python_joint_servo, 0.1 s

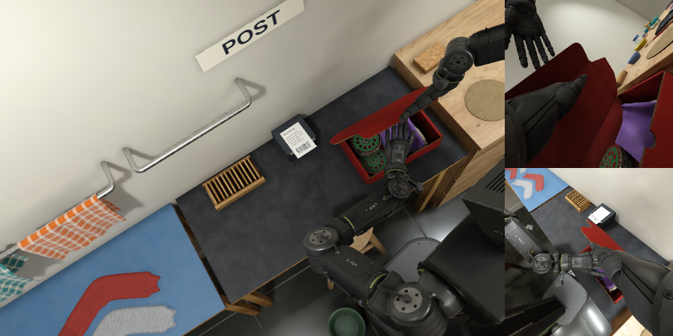R joints -30 120 17 123 134 -49 26, 353 -213 328, -64 38 -66, 77 28 -58, 25, tips 47 87 62, 23 121 81, 3 129 85, -16 120 84, -34 104 71. L joints 55 10 -109 95 -40 -47 93, 426 -186 139, 53 -42 -73, -37 66 -65, 24, tips 46 -87 62, 22 -118 85, 4 -129 85, -16 -128 74, -33 -102 73. Torso joints 821. Base. Camera 138 340 1502, 38 -10 -92, -67 -72 -19
right.servo_j([-0.531, 2.093, 0.294, 2.154, 2.345, -0.853, 0.452])
right.gripper.move(0.025)
right.move_thumb(0.047, 0.087, 0.062)
right.move_index(0.023, 0.121, 0.081)
right.move_middle(0.003, 0.129, 0.085)
right.move_ring(-0.016, 0.120, 0.084)
right.move_little(-0.034, 0.104, 0.071)
left.servo_j([0.957, 0.167, -1.899, 1.650, -0.702, -0.827, 1.617])
left.gripper.move(0.024)
left.move_thumb(0.046, -0.087, 0.062)
left.move_index(0.022, -0.118, 0.085)
left.move_middle(0.004, -0.129, 0.085)
left.move_ring(-0.016, -0.128, 0.074)
left.move_little(-0.033, -0.102, 0.073)
torso.move(0.821)
base.move(0.000, 0.000, 0.000)

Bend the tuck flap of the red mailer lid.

right.servo_j([-0.519, 2.092, 0.300, 2.150, 2.359, -0.876, 0.455])
right.move_index(0.022, 0.120, 0.082)
right.move_middle(0.003, 0.129, 0.086)
right.move_ring(-0.015, 0.116, 0.087)
right.move_little(-0.034, 0.105, 0.070)
left.servo_j([0.944, 0.166, -1.899, 1.641, -0.717, -0.827, 1.626])
left.move_index(0.023, -0.120, 0.081)
left.move_ring(-0.019, -0.128, 0.073)
left.move_little(-0.033, -0.104, 0.070)
